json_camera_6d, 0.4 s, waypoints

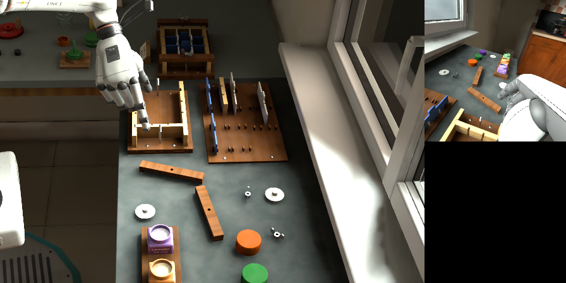R -170 -92 1648, 33 71 62, 5 65 -76, 98, tips 21 -15 175, 22 148 176, 9 61 109, -14 57 93, -31 55 84. Base. Camera 1131, 5 -76 -65
{"arm": {"position": [-0.170, -0.092, 1.648], "rotation": [0.942, -0.281, -0.182, 0.046, 0.648, -0.760], "gripper": 0.098, "thumb": [0.021, -0.015, 0.175], "index": [0.022, 0.148, 0.176], "middle": [0.009, 0.061, 0.109], "ring": [-0.014, 0.057, 0.093], "little": [-0.031, 0.055, 0.084]}, "base": [0.000, 0.000, 0.000]}

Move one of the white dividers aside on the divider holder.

{"arm": {"position": [-0.167, -0.097, 1.646], "rotation": [0.943, -0.280, -0.179, 0.047, 0.645, -0.763], "gripper": 0.087, "thumb": [0.021, -0.005, 0.177], "index": [0.021, 0.137, 0.178], "middle": [0.009, 0.062, 0.106], "ring": [-0.014, 0.057, 0.093], "little": [-0.030, 0.055, 0.084]}, "base": [0.001, 0.000, 0.000]}
